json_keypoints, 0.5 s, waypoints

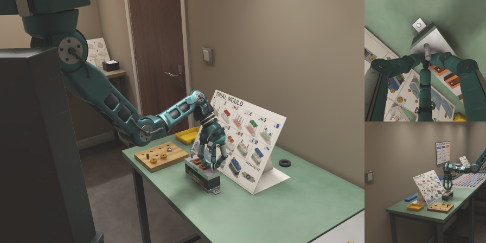R 443 -291 102, 0 2 -100, 41 91 1, 17, tips 0 -17 152, 15 8 153, -15 9 152. Base. Camera -632 -500 746, 88 26 -39, 25 -97 -7
{"arm": {"points": [443.7, -292.7, 221.9, 435.8, -307.6, 101.6, 451.0, -273.8, 102.2], "thumb": [0.0, -16.6, 152.5], "index": [14.5, 8.4, 152.6], "middle": [-14.8, 8.6, 152.3]}, "base": [0.0, 0.0, 0.000]}

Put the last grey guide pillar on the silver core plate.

{"arm": {"points": [473.8, -211.0, 261.9, 470.0, -230.9, 141.8, 478.0, -189.6, 142.0], "thumb": [0.0, -19.5, 152.5], "index": [16.5, 9.4, 152.6], "middle": [-17.1, 9.7, 152.3]}}
